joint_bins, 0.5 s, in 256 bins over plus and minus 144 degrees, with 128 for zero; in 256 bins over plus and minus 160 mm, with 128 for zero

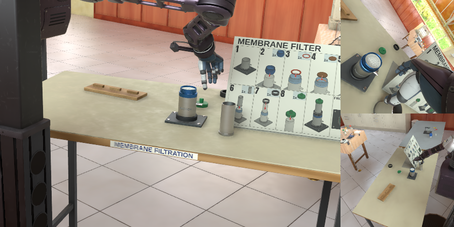R joints 72 86 -100 118 34 -44 56, 423 -372 944, 2 -16 -99, 100 1 2, 60, tips 13 3 105, 20 75 105, 5 76 105, -8 34 55, -18 32 50. Torso joints 743. Base. Camera -1000 -818 1342, 88 35 -32, 39 -92 5

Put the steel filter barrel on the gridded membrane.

125 132 127 119 135 139 130 191 128 128 128 128 128 128 128 128 128 128 128 128 128 128 128 128 128 128 128
